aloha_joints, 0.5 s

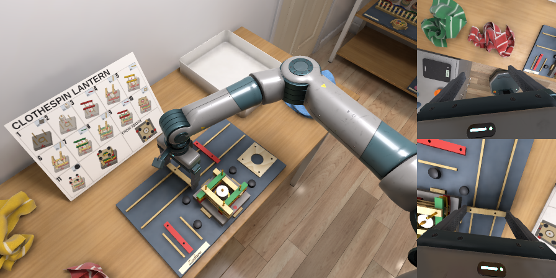R joints 87 42 -97 89 -93 80 -24, 667 -281 43, 1 0 -100, 94 -33 1, 114. L joints 111 35 -98 81 -74 97 -135, 678 244 304, 0 0 -100, 0 -100 0, 128. Torso joints 728. Base. Camera 444 99 898, 18 -52 -83, -93 -37 3
[1.943, 0.613, -1.706, 1.407, -1.287, 1.698, -2.348, 1.00, 1.516, 0.732, -1.694, 1.549, -1.616, 1.402, -0.413, 0.89, 0.728, 0.000, 0.000, 0.000]

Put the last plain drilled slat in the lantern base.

[1.943, 0.613, -1.706, 1.409, -1.287, 1.698, -2.347, 1.00, 1.653, 0.893, -1.639, 1.871, -1.529, 1.543, -0.232, 0.81, 0.728, 0.000, 0.000, 0.000]
